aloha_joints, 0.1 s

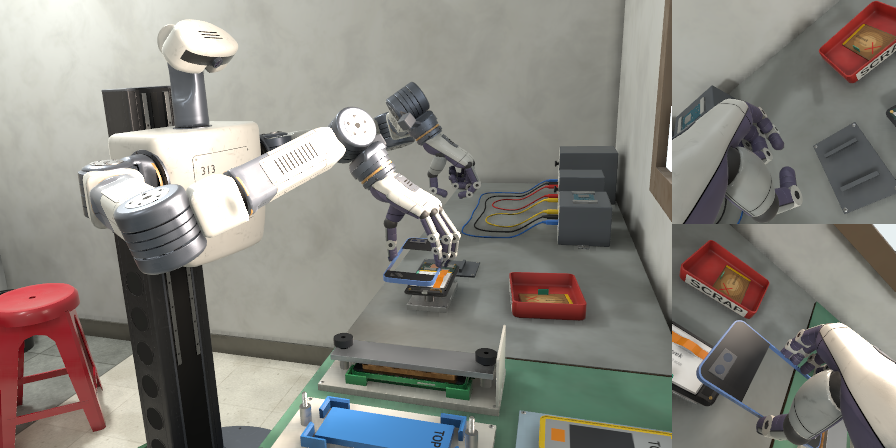R joints 89 27 -73 100 -119 85 -126, 589 -33 942, 0 0 -100, 96 26 0, 71, tips 16 5 124, 21 91 125, 4 91 125, -12 86 122, -27 87 109. L joints 98 64 -78 121 70 -94 70, 507 283 960, -5 -2 -100, -96 -29 5, 11, tips 17 -29 106, 18 -65 108, 6 -43 74, -10 -41 66, -21 -39 59. Torso joints 548. Base. Camera 1006 -835 1235, -57 79 -25, 82 57 -5
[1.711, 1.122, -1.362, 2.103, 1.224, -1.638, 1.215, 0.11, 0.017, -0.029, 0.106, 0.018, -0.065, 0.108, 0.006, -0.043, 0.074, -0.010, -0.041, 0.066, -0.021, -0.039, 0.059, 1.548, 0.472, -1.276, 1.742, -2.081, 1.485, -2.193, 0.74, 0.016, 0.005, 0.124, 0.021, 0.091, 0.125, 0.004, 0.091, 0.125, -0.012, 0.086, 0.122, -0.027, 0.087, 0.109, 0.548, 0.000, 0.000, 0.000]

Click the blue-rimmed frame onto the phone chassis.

[1.732, 1.253, -1.371, 2.114, 1.259, -1.603, 1.111, 0.11, 0.017, -0.029, 0.107, 0.018, -0.065, 0.108, 0.006, -0.044, 0.075, -0.010, -0.041, 0.066, -0.021, -0.039, 0.059, 1.560, 0.343, -1.300, 1.710, -2.113, 1.518, -2.103, 0.59, 0.018, 0.058, 0.109, 0.021, 0.057, 0.122, 0.004, 0.073, 0.122, -0.013, 0.081, 0.122, -0.028, 0.087, 0.109, 0.546, 0.000, 0.000, 0.000]
